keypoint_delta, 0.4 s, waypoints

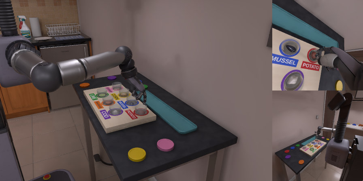R -21 393 809, -34 94 3, 94 35 -6, 0, tips 28 66 80, 24 92 102, 4 33 54, -8 32 49. Base. Camera 1336, -1 40 92, 100 2 0

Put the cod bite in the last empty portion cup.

R499529499499501500499501500t500500500i501500500m500500500r500499501 B500500500
